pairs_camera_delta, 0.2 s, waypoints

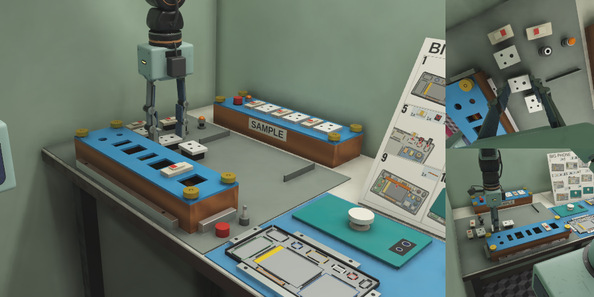R -116 -35 1012, -2 92 39, 81 -21 55, 51. Base. Camera 1200, 2 -92 -38

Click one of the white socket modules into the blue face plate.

position x=+0 y=-14 z=-7 grip=-7 | base forward=+0 left=+0 turn_left=+0.0
